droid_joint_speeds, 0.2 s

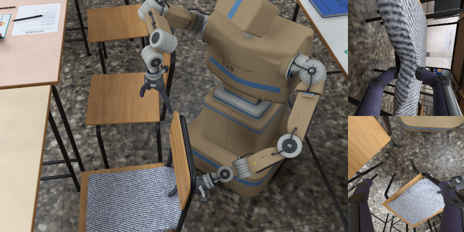R joints 145 12 -114 79 -84 40 61, 482 -184 710, 0 0 -100, 0 100 0, 126, tips 0 -74 146, 0 74 147. L joints 66 16 -81 59 5 -6 -122, 664 39 445, 73 -58 -36, 26 -26 93, 3, tips 0 14 145, 0 -5 143. Torso joints 119. Camera 1250 523 1800, -52 -41 -75, -61 79 -1

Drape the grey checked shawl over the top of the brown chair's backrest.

[0.00, 0.00, 0.00, 0.01, 0.00, 0.00, 0.00, 0.00, 0.000, 0.000, 0.000, 0.000, 0.000, 0.000, 0.13, 0.56, 0.04, 0.82, -0.45, -0.20, 0.21, 1.00, 0.000, -0.014, -0.009, 0.000, 0.010, -0.011, 0.000]
